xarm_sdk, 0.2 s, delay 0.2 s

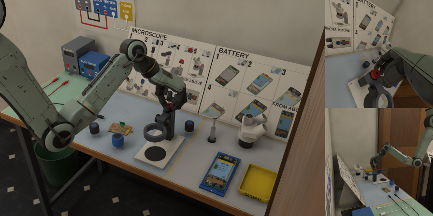R 590 -133 168, 0 0 -100, 68 -73 1, 8, tips 5 42 145, 32 73 150, 7 67 147, -13 52 68. Base. Camera -184 -715 863, 63 50 -59, 63 -77 1
arm.set_servo_cartesian([590.5, -132.7, 168.0, 179.7, 0.1, 42.9])
arm.set_gripper_position(62)
arm.move_thumb(4.8, 42.4, 145.4)
arm.move_index(32.0, 72.9, 150.1)
arm.move_middle(7.2, 66.9, 147.4)
arm.move_ring(-13.5, 51.7, 67.6)
base.move(0.0, 0.0, 0.0)

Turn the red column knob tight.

arm.set_servo_cartesian([593.6, -127.4, 168.2, 179.8, 0.3, 40.9])
arm.set_gripper_position(4)
arm.move_thumb(19.6, 44.3, 146.7)
arm.move_index(29.7, 69.4, 149.3)
arm.move_middle(8.3, 69.0, 148.9)
arm.move_ring(-13.4, 51.1, 67.5)
